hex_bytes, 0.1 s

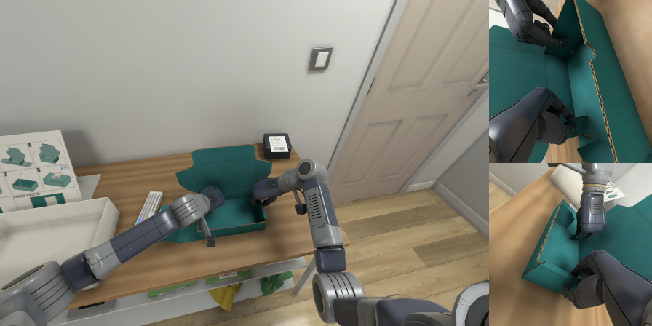R 58 612 422, -10 98 16, -99 -11 4, 0, tips 15 39 124, 16 60 124, 7 45 62, -10 43 56, -22 42 51. L -131 619 417, -40 83 38, -77 -8 -63, 0, tips 10 -39 124, 17 -52 125, 6 -45 63, -10 -43 56, -22 -42 51. Base. Camera 658, 0 69 72, 100 0 0

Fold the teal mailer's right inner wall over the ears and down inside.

7FC8067FB828803800FFF8138AA7B78197687C18007FF7E48008007E68008007E6800800800800800800FFF8017F2800800800800800800800800800800800800800800800800
